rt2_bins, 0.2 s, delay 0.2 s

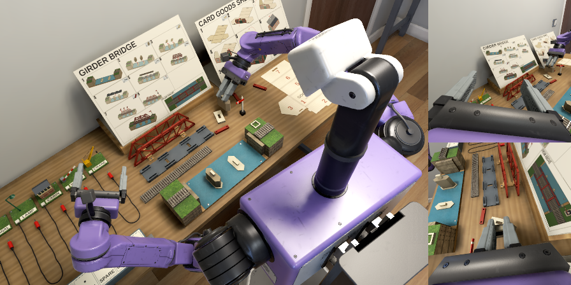R 623 -101 92, -11 72 -69, 99 15 0, 19. L 428 382 283, 90 -43 -9, -43 -83 -36, 94. Base. Camera -116 315 964, 53 -25 -81, -54 -84 -9

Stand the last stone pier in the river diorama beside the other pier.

0 97 144 130 129 129 126 231 128 128 128 128 128 128 0 128 128 128
